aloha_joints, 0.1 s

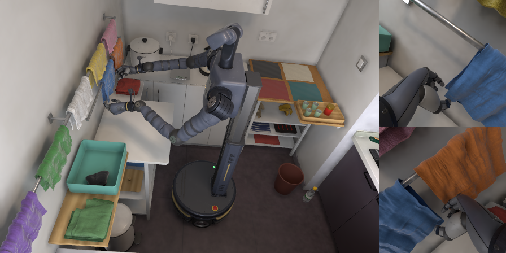R joints 29 43 -34 80 27 -14 102, 709 -298 203, 62 71 -34, 76 -65 0, 22, tips 15 21 124, 15 72 126, 6 44 74, -10 40 66, -22 39 60. L joints 32 -1 -42 72 -33 -40 134, 705 -54 187, 64 -68 -35, -73 -69 0, 22, tips 15 -21 124, 15 -72 126, 6 -43 74, -10 -40 66, -21 -39 60. Torso joints 849. Base. Camera 257 1202 1370, -4 -69 -73, -99 -4 9
[0.566, -0.018, -0.731, 1.260, -0.575, -0.694, 2.330, 0.23, 0.015, -0.021, 0.124, 0.015, -0.072, 0.126, 0.006, -0.043, 0.074, -0.010, -0.040, 0.066, -0.021, -0.039, 0.060, 0.510, 0.756, -0.592, 1.392, 0.473, -0.248, 1.778, 0.23, 0.015, 0.021, 0.124, 0.015, 0.072, 0.126, 0.006, 0.044, 0.074, -0.010, 0.040, 0.066, -0.022, 0.039, 0.060, 0.849, 0.000, 0.000, 0.000]

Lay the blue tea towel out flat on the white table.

[0.599, -0.024, -0.764, 1.222, -0.580, -0.700, 2.372, 0.22, 0.015, -0.021, 0.124, 0.015, -0.072, 0.126, 0.006, -0.043, 0.075, -0.010, -0.040, 0.066, -0.021, -0.040, 0.060, 0.533, 0.734, -0.602, 1.367, 0.470, -0.250, 1.772, 0.23, 0.015, 0.021, 0.124, 0.015, 0.073, 0.126, 0.006, 0.044, 0.074, -0.010, 0.040, 0.066, -0.021, 0.039, 0.060, 0.848, 0.000, 0.000, 0.000]
